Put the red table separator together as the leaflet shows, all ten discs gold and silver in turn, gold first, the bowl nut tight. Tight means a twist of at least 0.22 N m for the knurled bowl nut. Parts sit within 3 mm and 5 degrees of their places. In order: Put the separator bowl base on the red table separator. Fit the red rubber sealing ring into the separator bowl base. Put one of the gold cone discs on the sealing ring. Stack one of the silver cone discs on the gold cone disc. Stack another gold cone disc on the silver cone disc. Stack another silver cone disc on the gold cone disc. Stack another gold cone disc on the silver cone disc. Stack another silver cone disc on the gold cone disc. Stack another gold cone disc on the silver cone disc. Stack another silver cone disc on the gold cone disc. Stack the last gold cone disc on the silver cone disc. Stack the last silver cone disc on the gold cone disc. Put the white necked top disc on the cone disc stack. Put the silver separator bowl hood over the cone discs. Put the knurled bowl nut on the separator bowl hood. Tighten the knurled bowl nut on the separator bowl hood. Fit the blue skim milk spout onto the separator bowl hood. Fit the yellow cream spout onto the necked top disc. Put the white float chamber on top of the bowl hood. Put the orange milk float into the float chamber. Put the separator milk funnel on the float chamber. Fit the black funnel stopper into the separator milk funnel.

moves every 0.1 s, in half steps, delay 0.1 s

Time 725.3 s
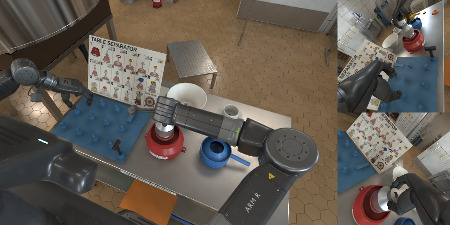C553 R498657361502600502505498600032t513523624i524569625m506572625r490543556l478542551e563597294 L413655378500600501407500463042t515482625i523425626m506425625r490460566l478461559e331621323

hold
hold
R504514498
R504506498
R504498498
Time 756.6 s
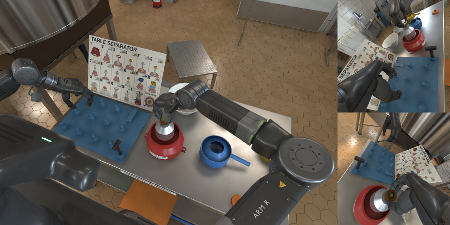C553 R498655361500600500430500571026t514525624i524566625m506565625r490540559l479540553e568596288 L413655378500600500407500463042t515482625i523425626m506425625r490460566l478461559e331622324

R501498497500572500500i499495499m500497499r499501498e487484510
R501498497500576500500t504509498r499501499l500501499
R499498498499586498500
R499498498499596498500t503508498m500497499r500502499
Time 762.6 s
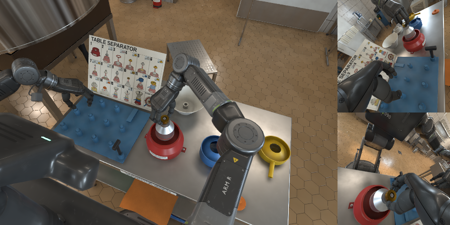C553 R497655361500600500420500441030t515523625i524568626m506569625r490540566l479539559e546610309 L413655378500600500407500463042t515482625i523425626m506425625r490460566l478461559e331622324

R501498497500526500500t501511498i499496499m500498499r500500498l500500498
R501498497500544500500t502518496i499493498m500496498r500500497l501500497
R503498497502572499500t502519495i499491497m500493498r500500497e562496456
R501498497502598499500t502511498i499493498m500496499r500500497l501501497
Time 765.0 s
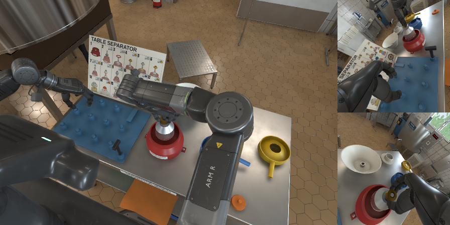C553 R498655361499600501600501507027t515525624i524567626m506567624r490543556l478542551e533588312 L413655378500600501407500463042t515482625i523425626m506425625r490460566l478461559e332622324

R501500497497576499500e462528518
R501498497497558499500t502509498i499494498e465498509
R500498496500552500500e468490507
R500498496500546500500e466472501 Le500498500
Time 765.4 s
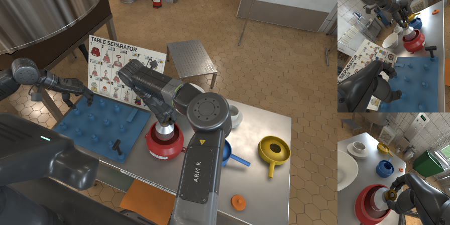C553 R498656361500600500588500453027t515525624i524567625m506567625r490543556l478542551e525594316 L413655378500600501407500463042t515482625i523425626m506425625r490460566l478461559e332622324

R501498497500526500500t502510498i499492499m500496499e472470497
R501498497500510500500t502511497i499492498
R501498497
Rt502510498
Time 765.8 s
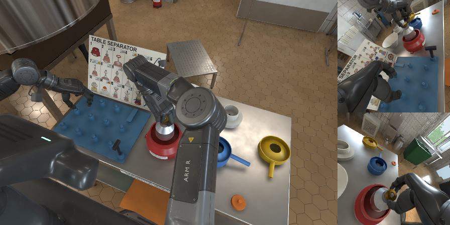C553 R498656361500600500573500431027t515526624i524567626m506567625r490543556l478542551e520589316 L413655378500600501407500463042t515482625i523425626m506425625r490460566l478461559e332622324

Rt501507499i499495499m500497499
R501498497500496500500t500502500i500499500m500499500
R501498497500494500500t500499500i500501500m500501500e504506500
R501498497501492502500t500499500i500501500m500502500e509508501
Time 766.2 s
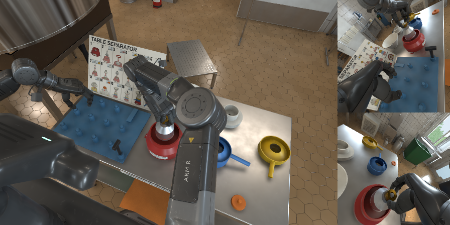C553 R498656361500600500573500432027t515525624i524568626m506567625r490543556l478542551e520590316 L413655378500600501407500463042t515482625i523425626m506425625r490460566l478461559e331622324

R501498497500484500500t500498500i500502500m500502500e509508501
R501498497500466500500t500498500i500502500m500502500e515512500 Le500500500
R501498497500446500500t500497500i500503500m500503500e526520500
R501498497500418500500e540510492
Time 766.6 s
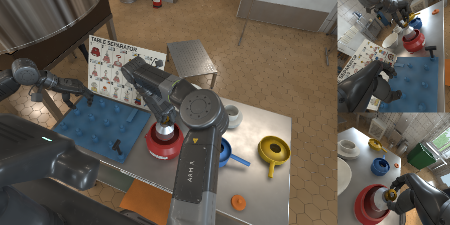C553 R498656361500600500579500439031t515523624i525570626m506570625r490543556l478542551e523592316 L413655378500600500407500463042t515482625i523425626m506425625r490460566l478461559e332622324

R501498497503396501500i500502500r500498502l500499502e543472479
R501496497503388501500i499501500m500501500r500497504l501497503e548450469
R501496497500384500500r500498506l501498505
R500500496500384500500
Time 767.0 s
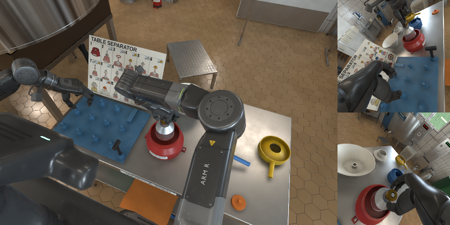C553 R498655361499600500600501509037t515521624i524573626m506572625r490541558l478540553e532587312 L413655378500600501407500463042t515482625i523425626m506425625r490460566l478461559e331622324

R501496497500386500500l500500502
R501498497500384500500r500500502l500500502
R501498497501386502500r500500502e590510440
R501498497501388502500r500500502l500500502
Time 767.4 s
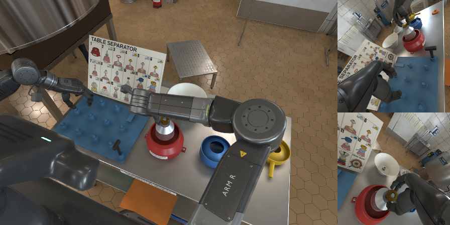C553 R497656361500600499566500575037t515521624i524573626m506573625r490540562l479539556e549586302 L413655378500600501407500463042t515482625i523425626m506425625r490460566l478461559e331622324

R501498497501392502500r500500502
R504500498501404502500r500500502l500500502e554524453
R504498500501418502500
R503498501501424502500
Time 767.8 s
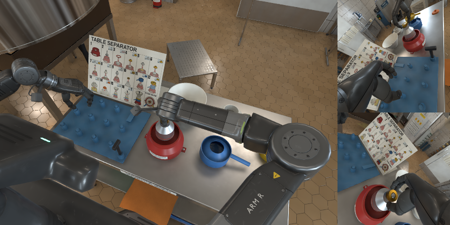C553 R497656361500600499491501600037t515521624i524573626m506573625r490540565l478539559e564590291 L413655378500600501407500463042t515482625i523425626m506425625r490460566l478461559e331622324

R501496502501426502500l501500500
R502498499501428502500
R504498498500428500500
R504500498500422500500
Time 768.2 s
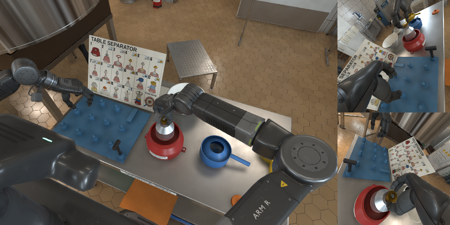C553 R497655361500600500435500576037t515521624i524573626m506573625r490540566l479539560e568596288 L413655378500600501407500463042t515482625i523425626m506425625r490460566l478461559e331622324

R502500499500414500500
R501500497500406500500
R499498498500396500500
R499498498500388500500e425520569
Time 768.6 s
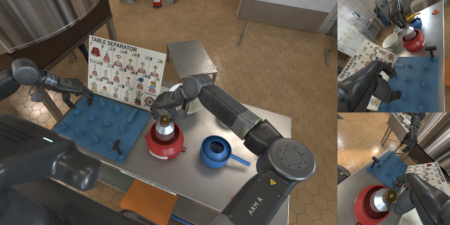C553 R498656361500600500403500524037t515521624i524573626m506573625r490540566l479539560e565608294 L413655378500600501407500463042t515482625i523425626m506425625r490460566l478461559e331622324

R501498497500384500500
R501498497500398500500
R501500497500440500500
hold
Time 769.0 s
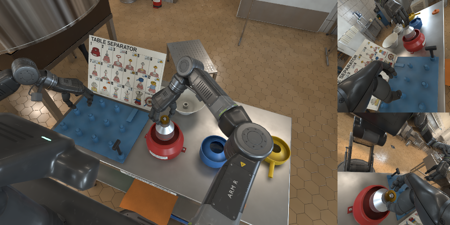C553 R497655361499600500415499448037t515521624i524573626m506573625r490540566l479539560e548611308 L413655378500600500407500463042t515482625i523425626m506425625r490460566l478461559e331622324

R505498496
hold
Rt500504500i500495500m501497500
R499498498501502497500t500505500i500494500m501496500
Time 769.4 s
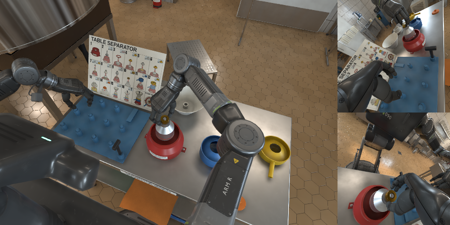C553 R498655361499600500420499440037t515521624i524573626m506573625r490540566l479539560e546611309 L414655378500600501407500463042t515482625i523425626m506425625r490460566l478461559e331622324

R499498498499506498500t500505500i500494499m500496500
R501498497500510500500t500501499i500498499m499500500e508494494
R501498497500518500500t501508498i500496499m500498499r500500499l500500499e515494489
R501498497500534500500t502517496i499493498m500494498r500500497l500500497
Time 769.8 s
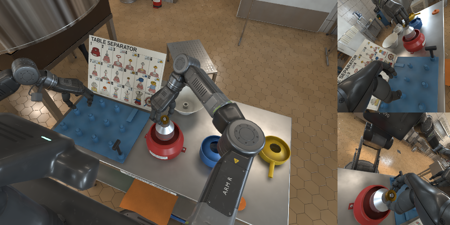C553 R498656361500600500418500443030t515523625i524568625m506569625r490540566l479539560e547611309 L413655378500600500407500463042t515482625i523425626m506425625r490460566l478461559e331622324

R501498497500556500500t503524493i498489497m500490497
R501498497502584499500i498488496r500500497l501500497e571496446
R501498497502604499500i498487497r500500497
R502498495501608502500t503520495i499488497l501501498e570474434
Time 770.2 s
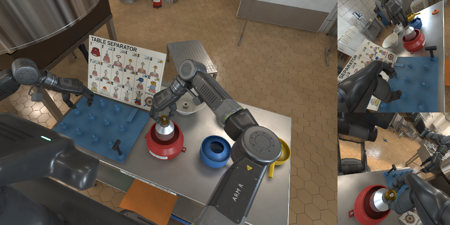C553 R498656361501600500402501480026t514526624i524567625m506566624r490540563l479539557e556610302 L413655378500600500407500463042t515482625i523425626m506425625r490460566l478461559e331622324

R500498496501604502500t503519495i499489497m500494498r500500497l500500498e551446441
R501498497501590502500t504517496i499490498l500500498
R499498498503578501500t504515496i498492498m500496498r500501497l500500498
R499498498503574501500t504513497i498493498m500497499l500501498e501438482
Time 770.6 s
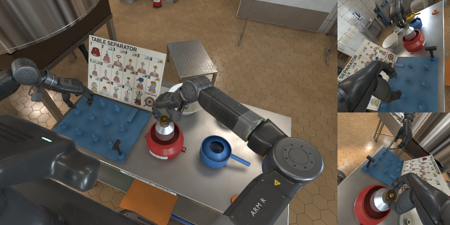C553 R498656361501600499411501545026t513526624i524567625m506567624r490540560l479539554e567601290 L413655378500600501407500463042t515482625i523425626m506425625r490460566l478461559e331622323

R500498496500572500500t504511497r500501498
R500498496500570500500r500501498l500501499e491466499
R501498497502570499500t504512497l500501499e494506511
R502498499502576499500t504514497i499492498m499496499r499501499
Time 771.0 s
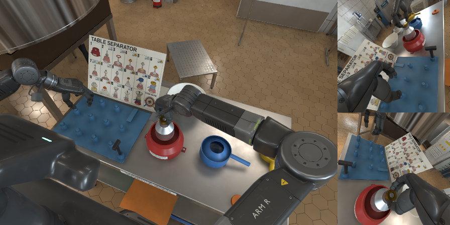C553 R498656361499600499452500588027t514525624i524567625m506567624r490541557l479540552e567591288 L413655378500600500407500463042t515482625i523425626m506425625r490460566l478461559e331622324

R502498499499586498500t504516497i499491498m499495499r499501499l500501499
R500498500499596498500
R498498501499604498500
R500498500499612498500t504513497r500501500
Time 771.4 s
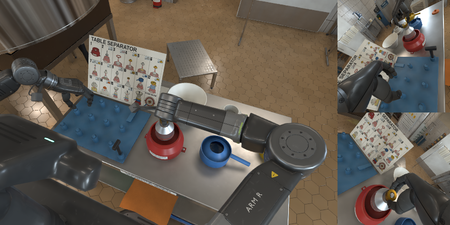C553 R498656361499600499502501600026t514526624i524568625m506567624r490542556l478542551e561591294 L413655378500600501407500463042t515482625i523425626m506425625r490460566l478461559e331622324

R502498499499616498500t504512497i499493498m500497499e407496568
R502498499498618496500t504510498
R501498497498618496500t503509498i499494499m501498499e408506554
R500500496499616498500e405490543 Le501502502
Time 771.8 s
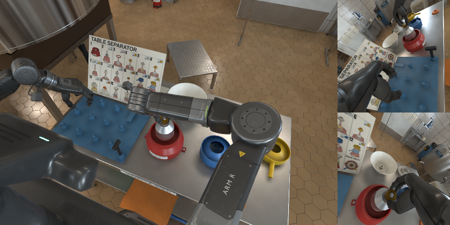C553 R498656361498600500574501567027t515525624i524568625m506567625r490543556l478542551e545590307 L413655378500600501407500463042t515482625i523425626m506425625r490460566l478461559e331622323

R499498498499616498500e412492533
R500498500499612498500t503508498i499493498e437534531
R501498497497590499500
R503498497497564499500e471520513
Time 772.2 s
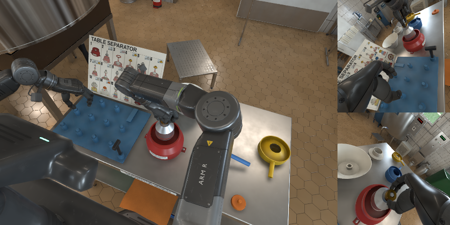C553 R497656361499600501598501478027t515525624i524568626m507568624r490543556l478542551e529592315 L413655378500600501407500463042t515482625i523425626m506425625r490460566l478461559e331622324

R501498497500552500500t503511497i499492498m499496499e467496510
R498498496500550500500t503513497i499491498e466484506
R499498498500542500500t503514497m500495499e463468500 Le500498500
R502498499500524500500
